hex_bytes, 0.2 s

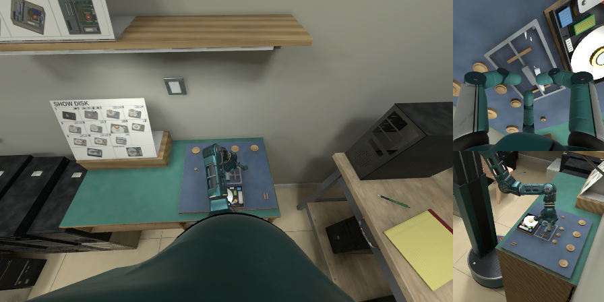R 4 762 412, 0 100 0, -84 0 -54, 29, tips 0 -23 137, 20 11 136, -20 12 137. Base. Head 7 54. Camera 1673, 0 81 59, 100 0 0

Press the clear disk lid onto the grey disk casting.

7F980B897800800800CD4800800800800800800800800800800800800800800
